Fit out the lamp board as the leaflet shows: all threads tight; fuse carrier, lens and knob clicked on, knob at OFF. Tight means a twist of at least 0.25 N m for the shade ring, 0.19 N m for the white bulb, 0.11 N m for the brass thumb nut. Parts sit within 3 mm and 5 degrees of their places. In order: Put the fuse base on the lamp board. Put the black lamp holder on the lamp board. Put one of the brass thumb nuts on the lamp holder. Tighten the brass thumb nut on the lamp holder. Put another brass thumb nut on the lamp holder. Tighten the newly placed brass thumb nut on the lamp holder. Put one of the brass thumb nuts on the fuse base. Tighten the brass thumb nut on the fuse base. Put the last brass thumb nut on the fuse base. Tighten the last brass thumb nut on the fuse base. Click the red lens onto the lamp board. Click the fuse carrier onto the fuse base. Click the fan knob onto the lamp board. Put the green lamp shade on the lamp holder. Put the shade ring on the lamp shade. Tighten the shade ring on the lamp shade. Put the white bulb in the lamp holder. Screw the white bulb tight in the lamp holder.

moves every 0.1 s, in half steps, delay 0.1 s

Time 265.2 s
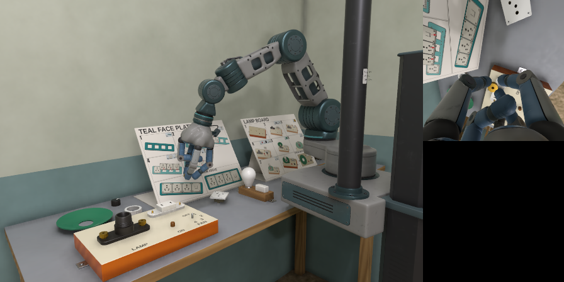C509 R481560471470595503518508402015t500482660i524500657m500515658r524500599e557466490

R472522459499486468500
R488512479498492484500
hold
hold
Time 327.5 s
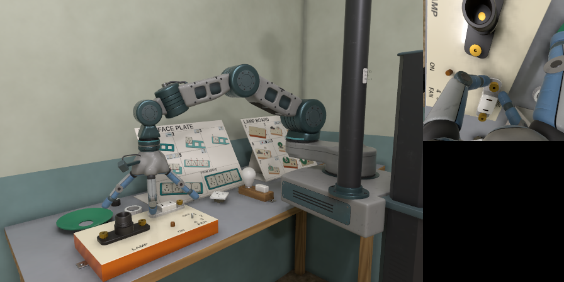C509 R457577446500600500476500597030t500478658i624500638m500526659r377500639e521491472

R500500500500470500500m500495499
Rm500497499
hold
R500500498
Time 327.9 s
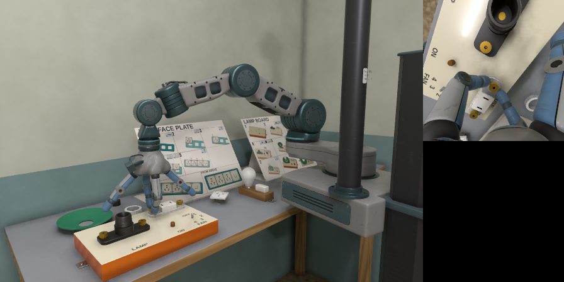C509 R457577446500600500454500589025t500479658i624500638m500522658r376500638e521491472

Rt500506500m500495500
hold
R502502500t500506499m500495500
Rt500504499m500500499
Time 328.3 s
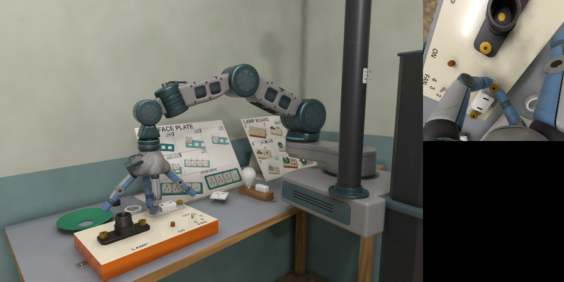C509 R457577446500600500454500589018t500483658i624500638m500519658r376500638e521491472

Rt500509495i499500502m500486493r501500501
Rt500517490i496500503m500473484r504500504
Rt500522486i493500506m500464476r507500506
Ri493500506r507500506
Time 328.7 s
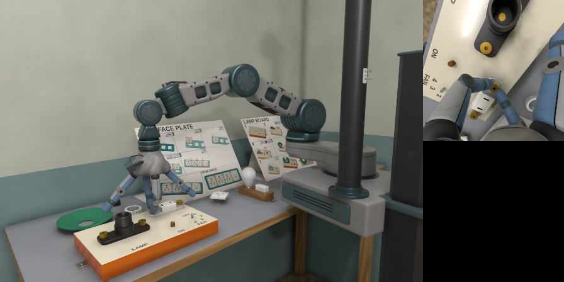C509 R457577445500600500454500589010t500488655i622500640m500517657r378500640e521491472

Rt500514491i493500505m500476484r507500505
Ri493500505m500475483r507500505
Rt500515490i493500505m500474482r507500505
R500510500i493500505r507500505
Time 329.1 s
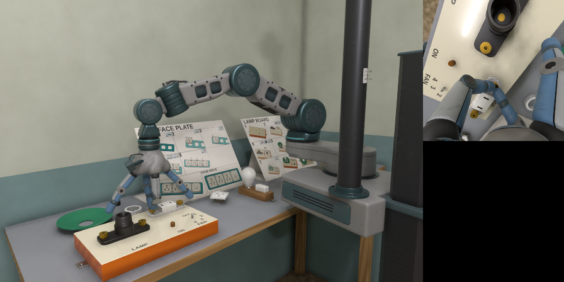C509 R457576445500600500454500589001t500491654i613500647m500511654r387500647e521491472

R500512500i493500505r507500505
R502514500500510498500i493500504r507500504
R502514500500520498500i492500504r504500502
R502514500500526498500
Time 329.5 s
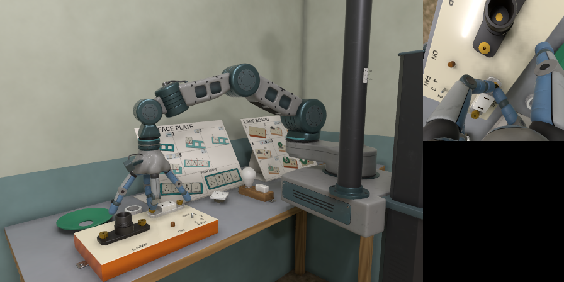C509 R457576445500600500459500591001t500491654i605500652m500511654r395500653e521491472

R502514500500526498500i494500503r504500502
R502514500500526498500
R502514500500526498500r505500502
R502514500500526500500
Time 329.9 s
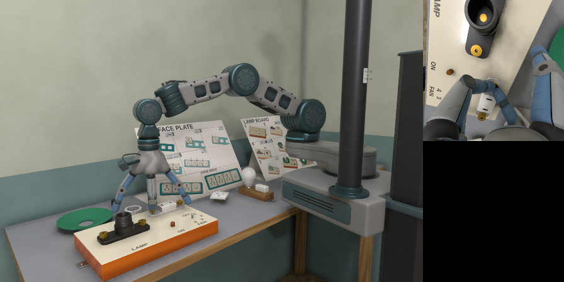C509 R457576445500600500477500597001t500491654i598500655m500511654r399500654e521491472

R502514500500526500500r503500501
R502514500500516498500
hold
hold
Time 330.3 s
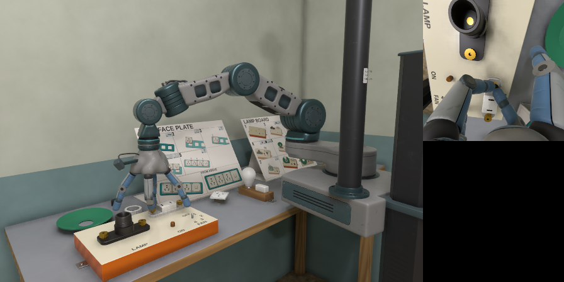C509 R457576446500600500491500600001t500491654i598500656m500511654r402500655e521490472

R502508500
R502504500t500509494i507500497m500482488r494500497
Rt500497500i515500491m500497498r485500492
Rt500489503i519500488m500509503r478500486
Rt500487504i517500489m500511504
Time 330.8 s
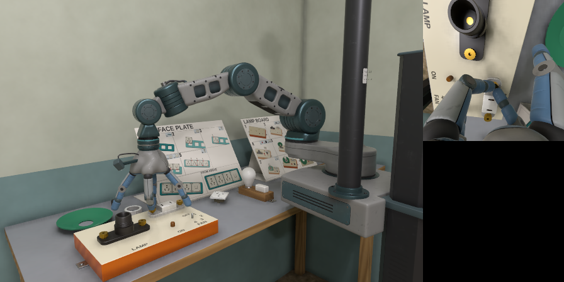C509 R457576446500600500491500600002t500491654i601500654m500511654r399500654e521490472

Rt500486505i514500489m500513505r487500490
R502504502500498500500t500495502m500513505r493500494
R500504504500488500500t500500501m500514505
R501506506500476500500t500502500m500514505e500510504
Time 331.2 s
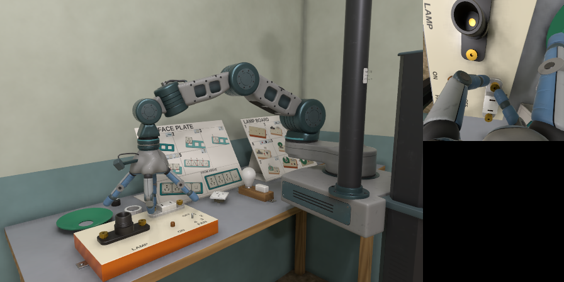C509 R457576445500600500490500599020t500476658i622500640m500515655r378500640e521490472

R500506504500470500500
R500500502500468500500t500501499m500498499
R500498498500466500500m500494498
R500500498500466500500
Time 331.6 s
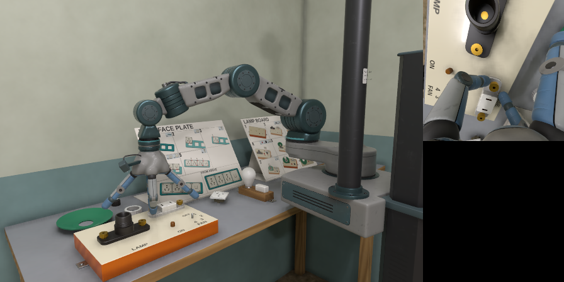C509 R457577446500600500470500595030t500478658i624500638m500528659r376500638e521491472

R500500498500468500500
R500500498500468500500
R500502500500468500500
R502502496500470500500
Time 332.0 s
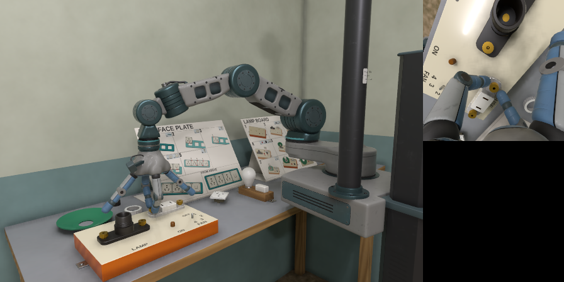C509 R457577445500600500447500585024t500479657i624500638m500522658r376500638e521491472

R503502474500482500500
R507504455
R526504479
R538502520m500492497
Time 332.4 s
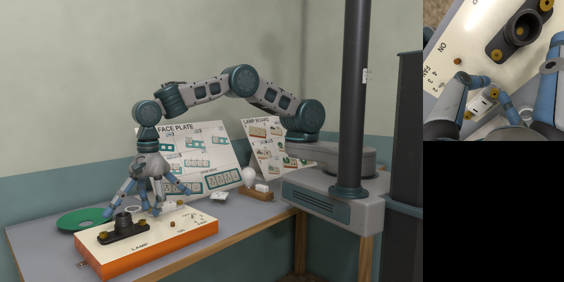C509 R457577441500600500436500577030t500479657i624500638m500528659r376500638e521492470

R512502561m500487496e510502535
R471502565m500481494
R442502526m500491497
R449502477m500499500
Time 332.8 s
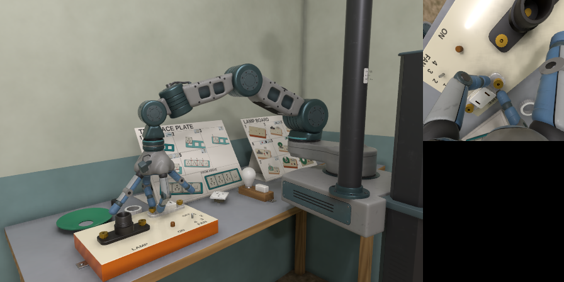C509 R460577448499600500435500576026t500479657i624500638m500523658r376500638e522492475

R484498443m500503501
R534502440t500510497
R562498477t500503499
R551496525t500501500
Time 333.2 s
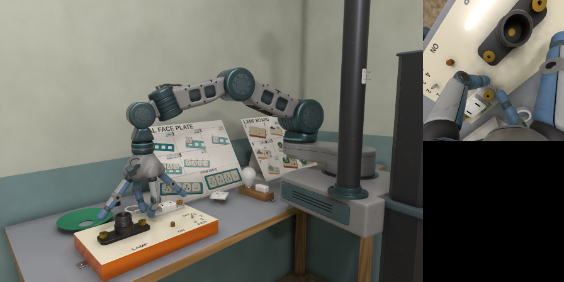C509 R456578441501600500435500576023t500479657i624500638m500520657r376500638e519493469

R515504567t500499500
R480504576m500485495
R444498526m500492497
R449504477m500498499e459532476
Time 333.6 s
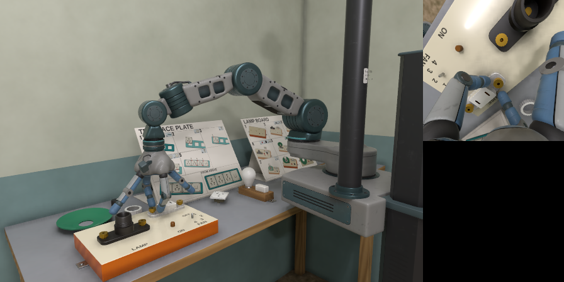C509 R458577450499600500435500576026t500478657i624500638m500523658r376500638e522491475

R482500442e484518463
R534502440t500510497m500501501e519496472
R562498474t500503499
R553496525t500501500
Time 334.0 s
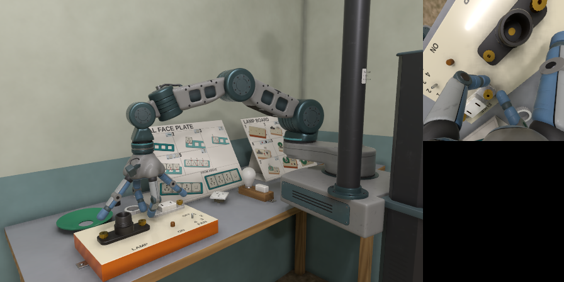C509 R456578441501600500436500577024t500479657i624500638m500521657r376500638e519494469

R515504567t500499501m500494498
R480504580m500484495
R443500528t500499500m500491497
R448504481500504498500m500498499
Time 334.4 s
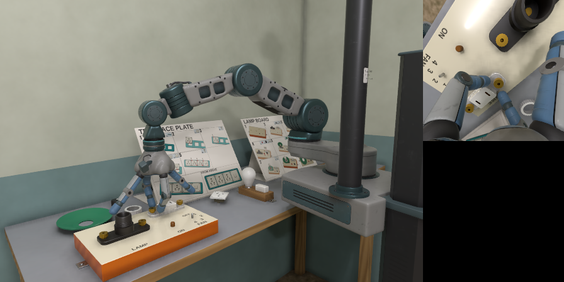C509 R458577450499600500435500576026t500478658i624500638m500523658r376500638e522491475

R481496468500518502500t500508497
R527498485502528500500t500511496
R538494494500520502500t500506497
Rt500502499
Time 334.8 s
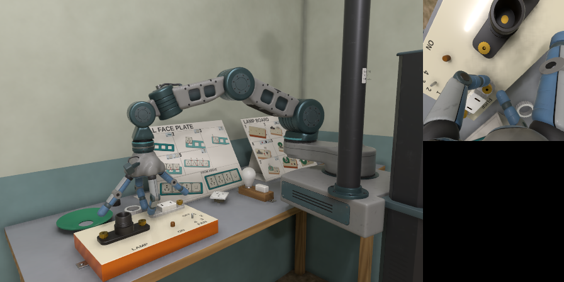C509 R455578446501600500444500583024t500479657i624500638m500521657r376500638e519493472

R500502498500502500500t500499501
hold
R500498500500502500500t500503501m500496500
R500498500500508500500
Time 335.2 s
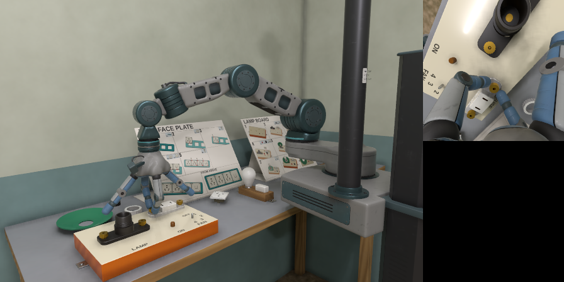C509 R457577445500600500447500585023t500480657i624500638m500521657r376500638e521491472

R500500500500516500500t500505500m500495500
R502500500500512500500t500505500m500501500
Rt500501500m500498499
R500500500t500508495i498500501m500485492r501500501
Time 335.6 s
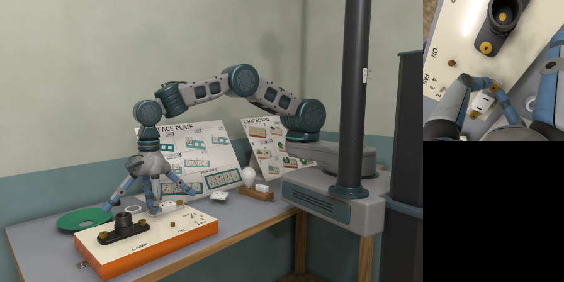C509 R457577445500600500454500589017t500484658i624500638m500520658r376500638e521491472

Rt500515490i495500504m500471483r504500504
R500504500t500521486i493500506m500464476r507500506
R500508500500502500500t500517490i493500505m500469480r507500506
R502510500500510500500i493500505m500477485r507500506
